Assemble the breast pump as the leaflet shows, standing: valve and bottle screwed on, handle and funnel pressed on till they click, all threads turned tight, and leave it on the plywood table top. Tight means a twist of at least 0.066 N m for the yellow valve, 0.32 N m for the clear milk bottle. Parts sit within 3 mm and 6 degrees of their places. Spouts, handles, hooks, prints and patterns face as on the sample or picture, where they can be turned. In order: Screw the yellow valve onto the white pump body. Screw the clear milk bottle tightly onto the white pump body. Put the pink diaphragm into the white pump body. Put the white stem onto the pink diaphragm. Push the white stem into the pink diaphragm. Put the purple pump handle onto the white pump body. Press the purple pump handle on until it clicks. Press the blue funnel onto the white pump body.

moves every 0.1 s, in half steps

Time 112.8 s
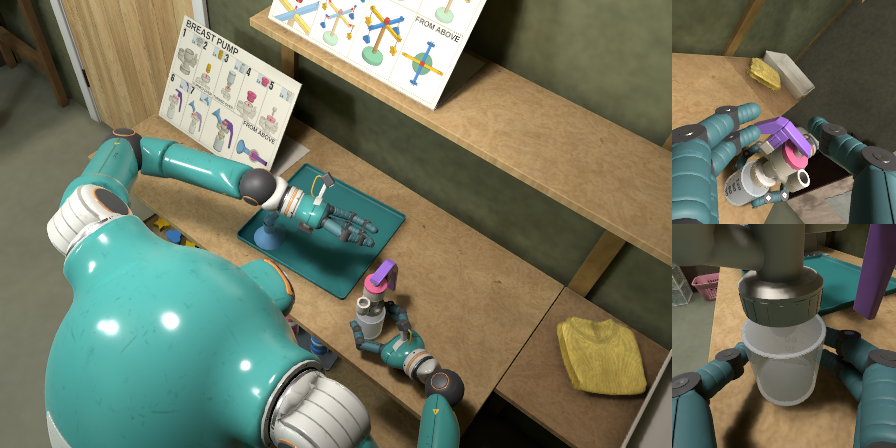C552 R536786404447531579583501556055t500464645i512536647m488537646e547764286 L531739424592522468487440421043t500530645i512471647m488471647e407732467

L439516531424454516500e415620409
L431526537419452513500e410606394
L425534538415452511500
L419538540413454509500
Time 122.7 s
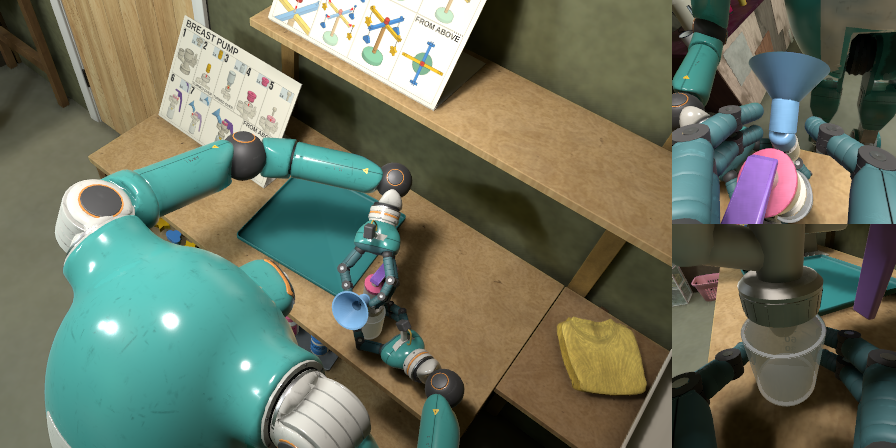C552 R536786404447531579583501555055t500464645i512536646m488537646e547764286 L530752397477550417411524539038t500528646i512473647m488473647e469718453

L500490496535500487500
L500490496550500480500
L498494494558498479500
L498494494556498482500e507374507
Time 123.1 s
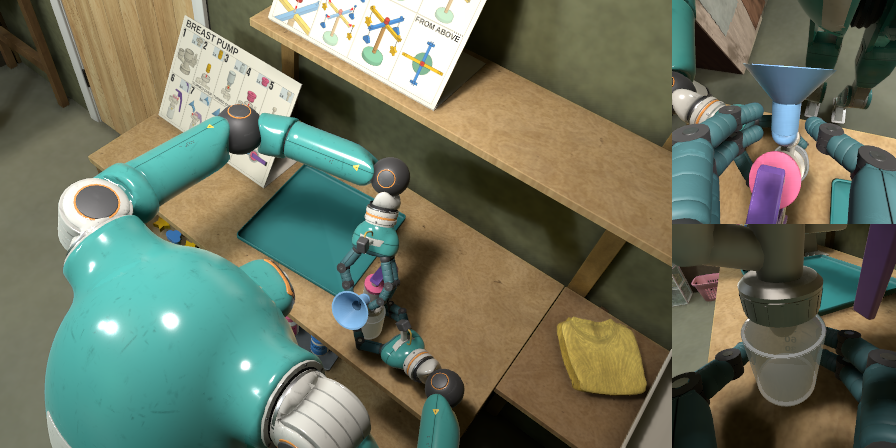C552 R536786404447531579583501555055t500464645i512536646m488537646e547764286 L530750397486581442414519547038t500528646i512473647m488473647e468704458

L498496496547500486500e517328483
L498496502539500487500e517328461
L498494504533498489500t500497500i500503500m500503500e512358447
L498496504521498494500t500495500i500506500m500506500e510410457
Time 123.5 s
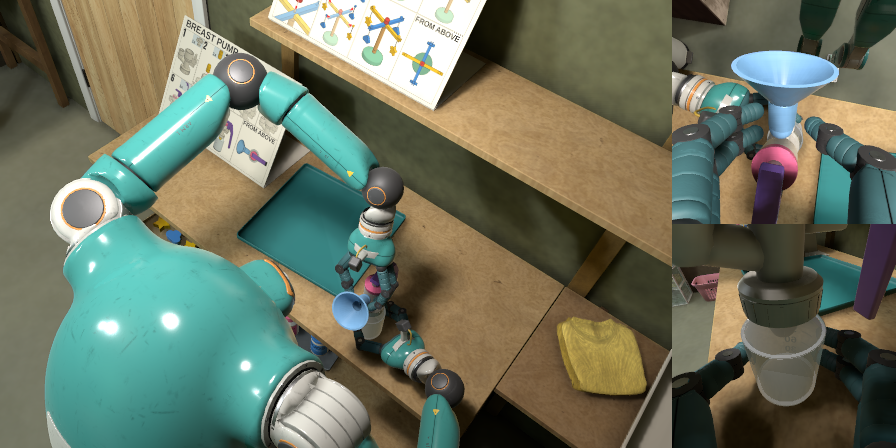C552 R536786404447531579583500556055t500464645i512536647m488537646e547764286 L530749397495594467415513551035t500527646i512475647m488474647e472670451

L500502502t500495500
Lt500495500i500506500m500506500e505492492
Lt500495500i500506500m500506500
Lt500495500i500506500m500506500
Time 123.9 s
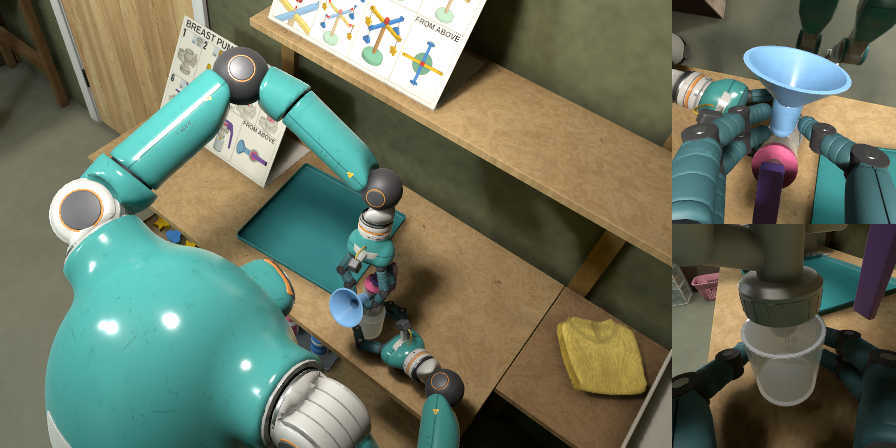C552 R536786404447531579583500556055t500464645i512536647m488537646e547764286 L530750397495595468415513551022t500520646i512482647m488481647e473664447

Lt500495500i500506500m500506500
Lt500499500i500501500m500503500
Lt500490496i500508497m500508497
Lt500478489i500517492m500516492
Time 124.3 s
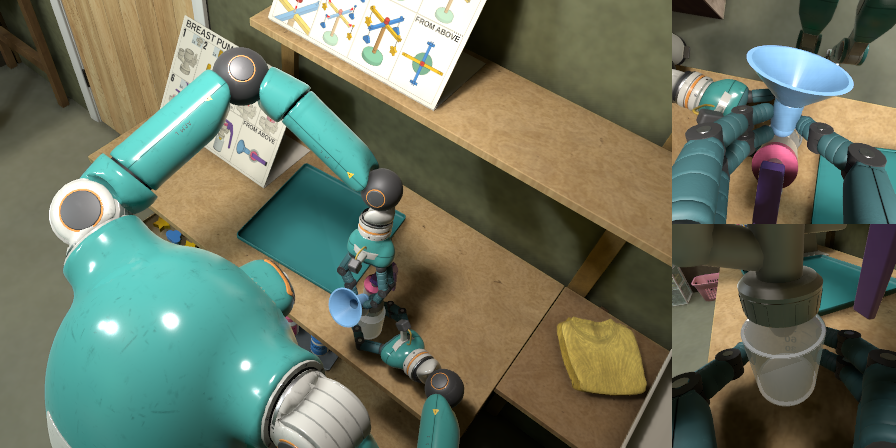C552 R536786404447531579583500555055t500464645i512536647m488537646e547764286 L530750397495595468415513551017t500519645i512484647m488484647e473664447

Lt500468482i500525488m500524488
Li500525488
hold
Lt500471484i500525488
hold
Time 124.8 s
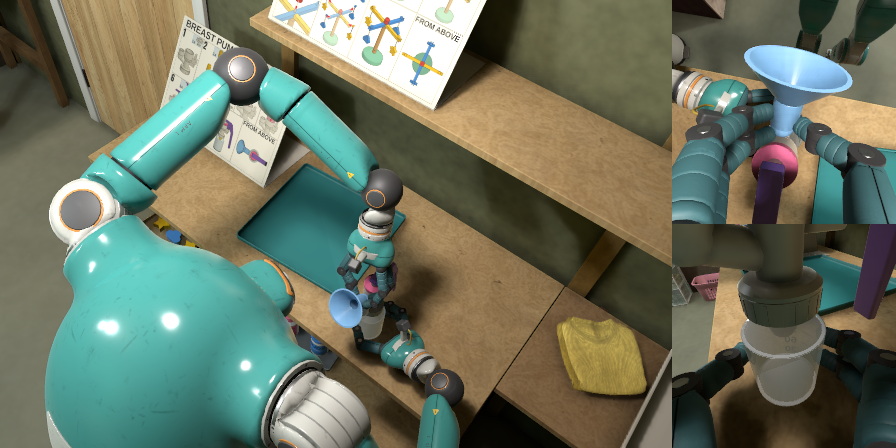C552 R536786404447531579583500555055t500464645i512536647m488537646e547764286 L530750397495595468415512551014t500516644i512484646m488485646e473664448

L500500500500494502500
L502498500498488506500e502494494
L504498500497486508500e505488486
L504500502497484510500e507486485
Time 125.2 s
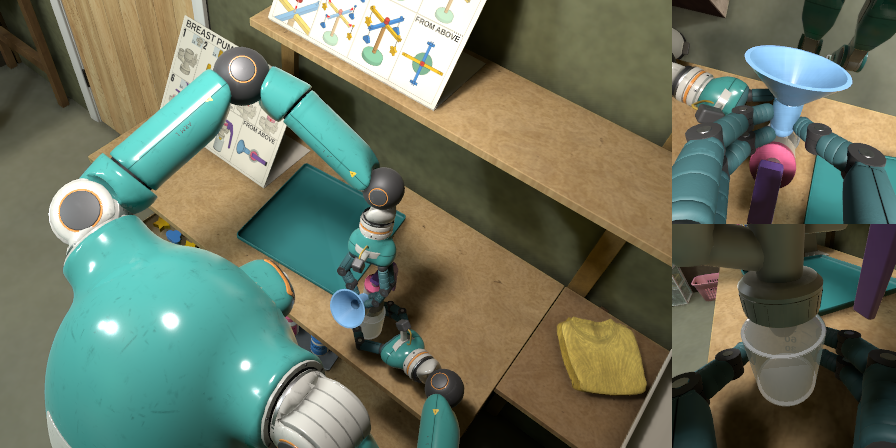C552 R536786404447531579583500555055t500464645i512536647m488537646e547764286 L530750397493594467411510545014t500516644i512484646m488485646e473663446

L504502502498488506500
L502506502e505492490
L500504502500498500500
hold
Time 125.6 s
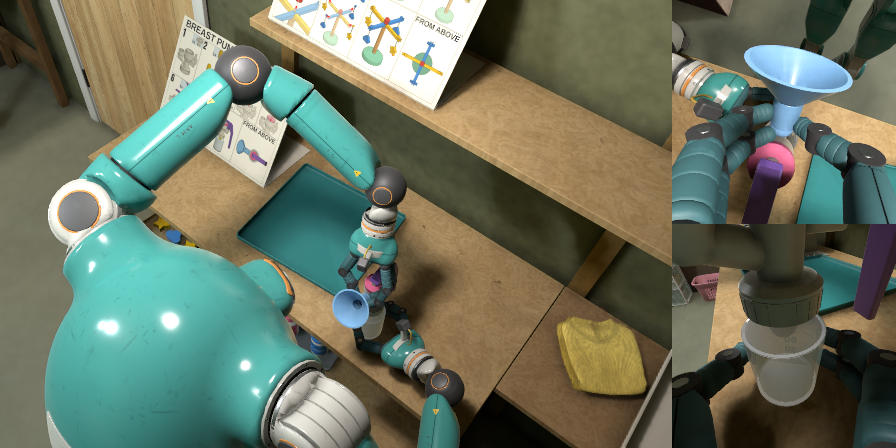C552 R536786404447531579583500555055t500464645i512536647m488537646e547764286 L531750397493593465409508540014t500516644i512484646m488485646e474661444

hold
hold
L500508502
L500512504e507498493
L502518504e509498489
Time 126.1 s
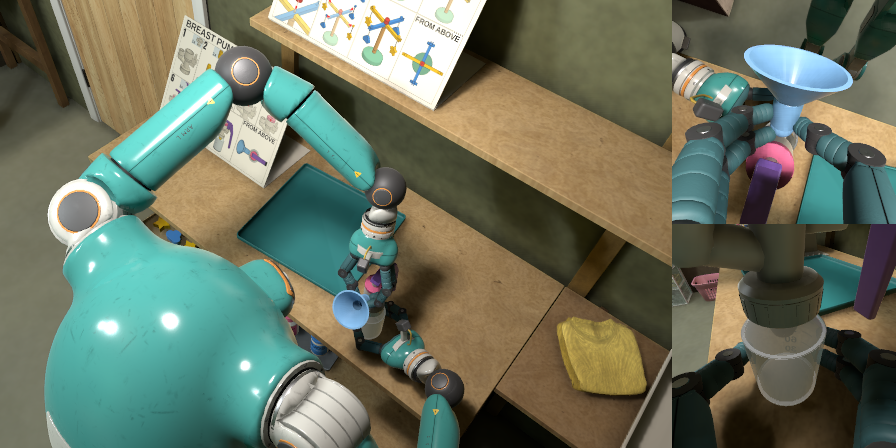C552 R536786404447531579583501555055t500464645i512536646m488537646e547764286 L531751397493593465409508540014t500516644i512484646m488485646e474661443

L502520506e509502491
L501524508e509504493
L501528508e511506493
L501528508
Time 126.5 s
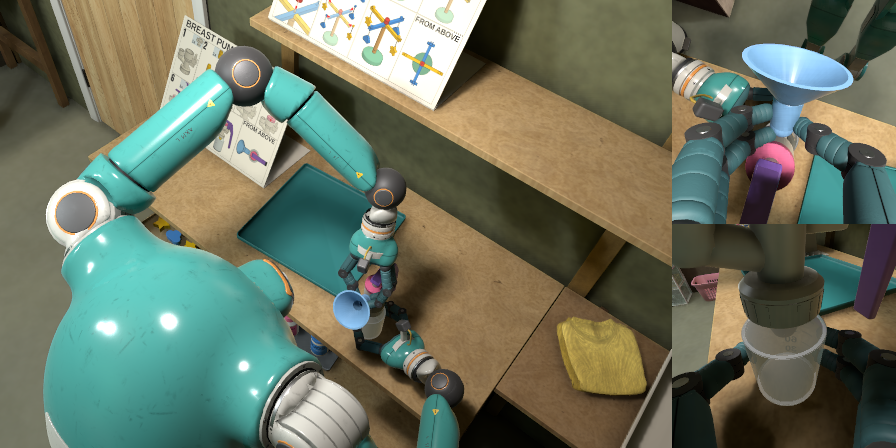C552 R536786404447531579583500555055t500465645i512536646m488537646e547764286 L531751397493593464409509540014t500516644i512484646m488486645e475659441

hold
hold
L502522506t500485494i500513496m500512496
L500516506t500500501i500501500m500501500e507496491
L500508504t500501500i500499500m500499500e505488484
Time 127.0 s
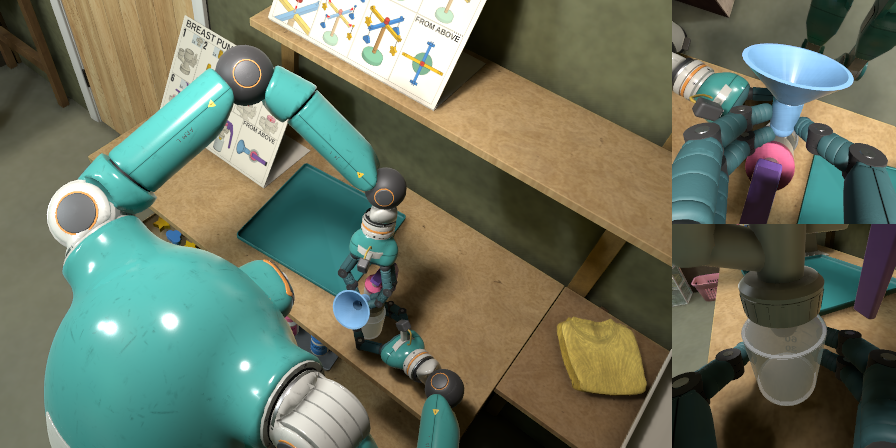C552 R536786404447531579583500555055t500465645i512536646m488537646e547764286 L531751397493593464409508540016t500517644i512483646m488485645e475658441

L498498502t500502500i500498500m500498500e501484486
L498494500t500503500i500497500m500497500e499484488
Rt500520496i500483497m500482497 L498494498t500508500i500491500m500491500e501486488
Rt500507499i500494499m500494499 Lt500512501i500488500m500486501e501486486
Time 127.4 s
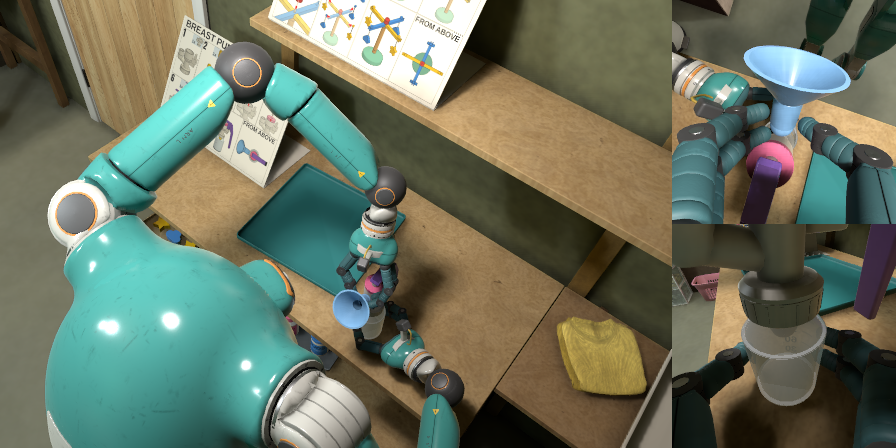C552 R536786404447531579583501556056t500464645i512536647m488537646e547764286 L530750397493593465409508540028t500523644i512477646m488479646e476655438

Rt500499500i500501500m500501500 L500498500t500509501i500491500m500489501
Rt500498500i500502500m500502500 Li500496500m500494501
Rt500497500i500503500m500503500
Rt500497500i500504500m500504500
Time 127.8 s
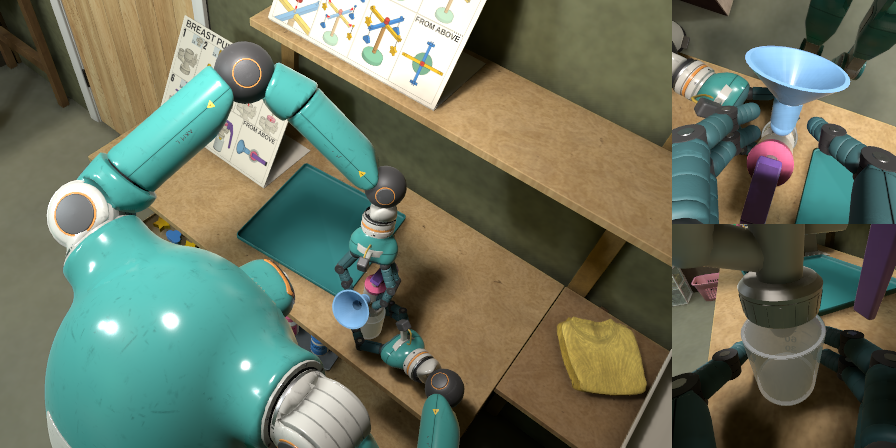C552 R536786404447531579583501556061t500461645i512539647m488540646e547764286 L530750397493594465409508540042t500530645i512471646m488470647e476654437

Rt500487500i500512500m500512500
Rm500510500
Rt500491500m500507500
hold
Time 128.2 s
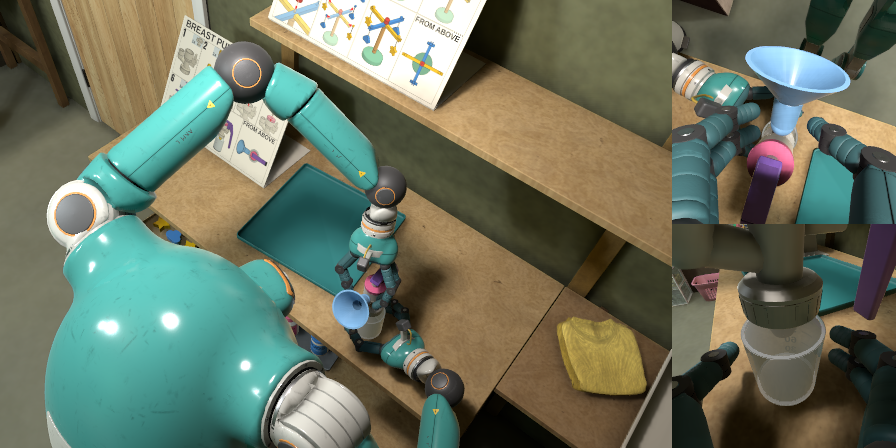C552 R536786404447531579583500556084t500449645i512550647m488550646e547764286 L530750397493594465409508540042t500530645i512471646m488470647e476654437

hold
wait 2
L500500500e503494492
L500494500e501488488
L500482500
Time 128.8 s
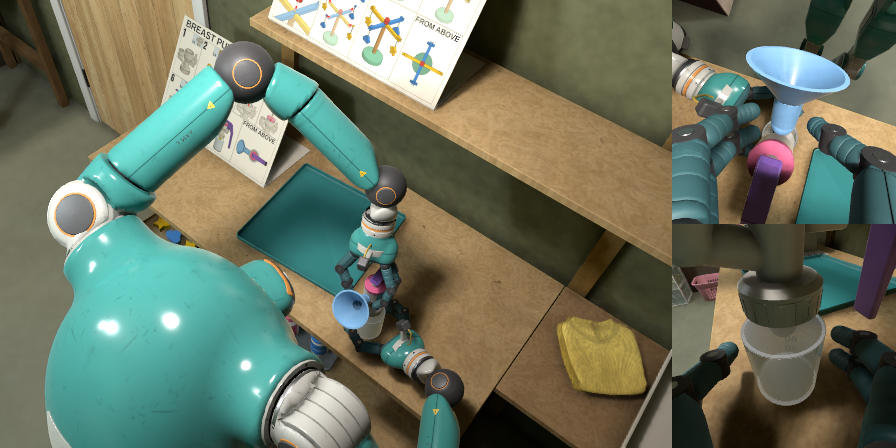C552 R536786404447531579583501556084t500449646i512550647m488550646e547764286 L530749397493593465409508540042t500530645i512471646m488470647e476653436

L500466500
L500452500
R500500498 L500440500
R505498492 L500438500
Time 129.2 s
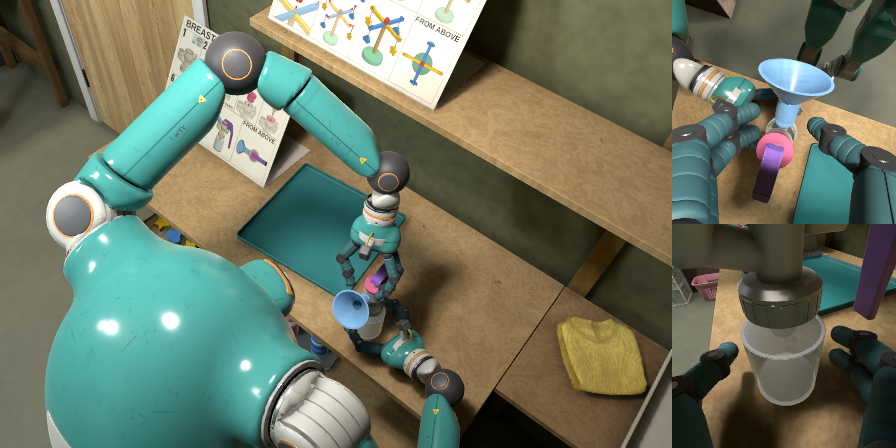C552 R536786404447531579583501556084t500449646i512550647m488550646e547764286 L530741397493594465409508540042t500530645i512471646m488470647e472647435

R512494481 L500442500
R521486468 L500456498
R530482454 L500472500
R534480449 L500486500
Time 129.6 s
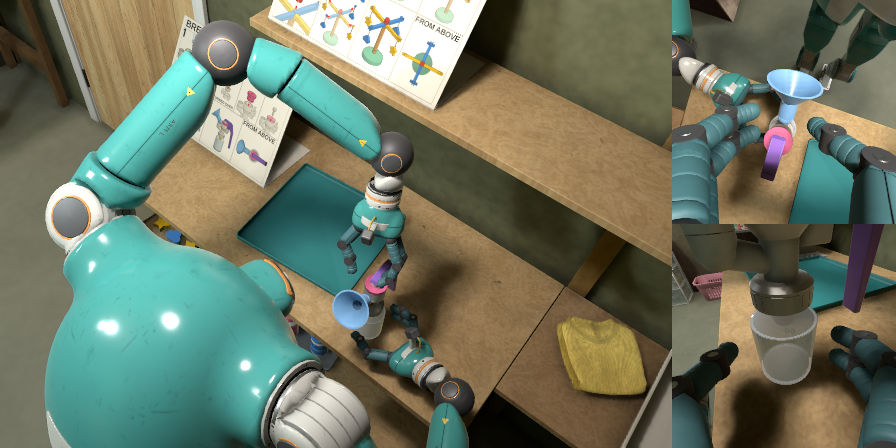C552 R540783397447532579583500555084t500449646i512550647m488550646e547760280 L530729397493594465409508540042t500530645i512471646m488470647e469643434

R532482450
R525486462
R516490475
R509494489
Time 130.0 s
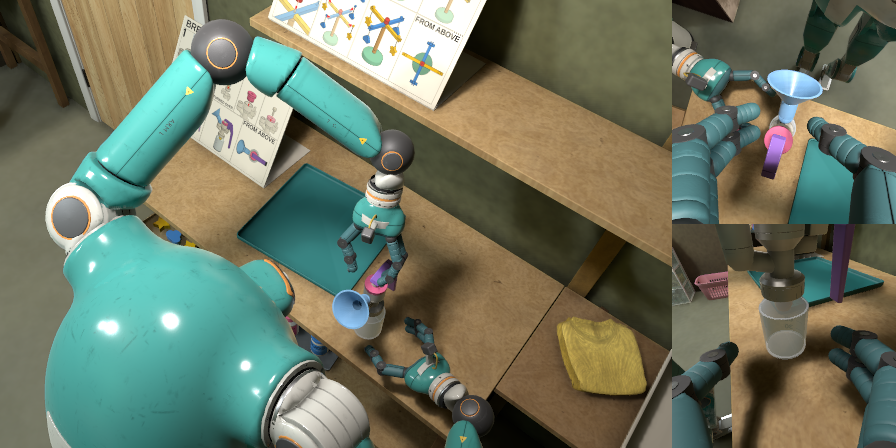C552 R546780388447532579583501555084t500449646i512550647m488550646e547756274 L530729397493594465409508540042t500530645i512471646m488470647e469643434

R502498496
hold
hold
hold
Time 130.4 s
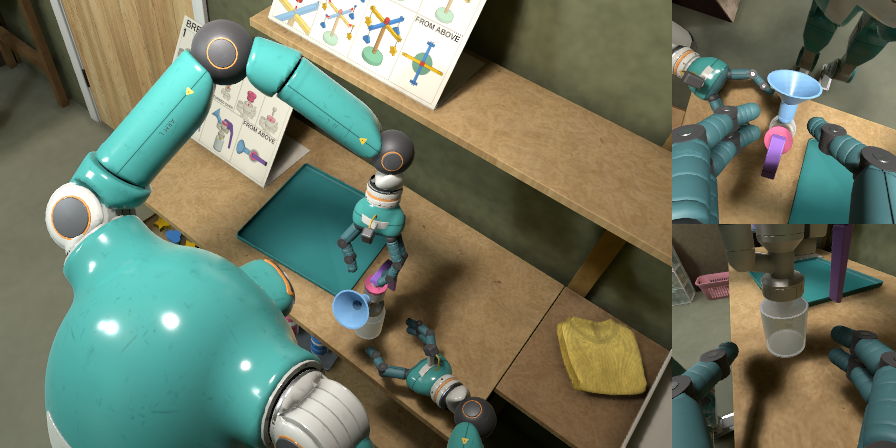C552 R546780388447531579583501555084t500449646i512550647m488550646e547756273 L530729397493594465409508540042t500530645i512471646m488470647e469643434

hold
hold
hold
hold
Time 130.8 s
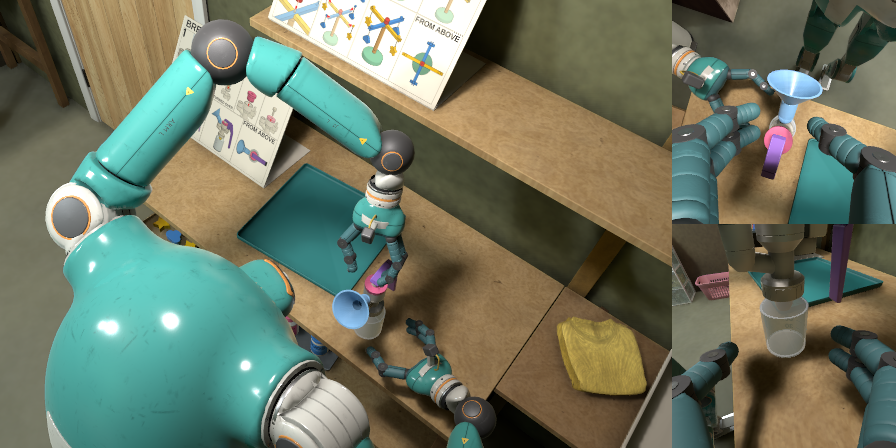C552 R546780388447531579583501555084t500449646i512550647m488550646e547756273 L530729397493594465409508540042t500530645i512471646m488470647e469643434

done
